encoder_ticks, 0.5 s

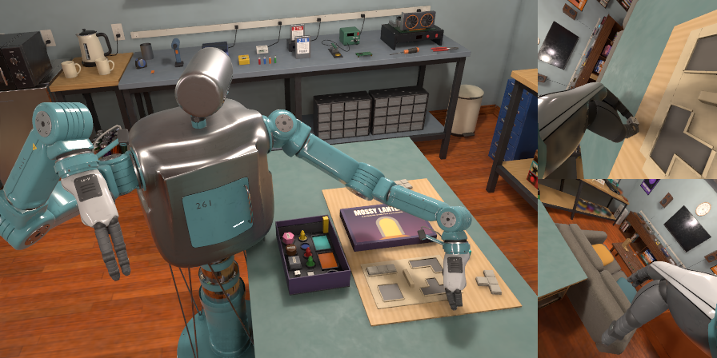R joints 114 45 -50 92 76 -115 38, 489 -287 474, 0 0 -100, 100 0 0, 96, tips 15 -12 123, 21 106 124, 4 106 125. L joints 51 40 -15 53 65 -67 -64, 611 458 31, 14 15 -98, -73 68 0, 2, tips 15 -34 124, 16 -60 125, 6 -44 69. Torso joints 308. Base. Camera 1099 -266 958, -76 34 -56, 44 89 -6
3345,2564,1476,3095,2908,742,2486,96,15,-12,123,21,106,124,4,106,125,2631,2502,1881,2651,2788,1281,1318,2,15,-34,124,16,-60,125,6,-44,69,308,0,0,2048

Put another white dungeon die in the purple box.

3345,2564,1476,3095,2908,742,2486,96,15,-12,123,21,106,124,4,106,125,2606,2562,1909,2840,2828,1176,1395,1,17,-49,119,18,-46,120,6,-44,64,308,0,0,2048
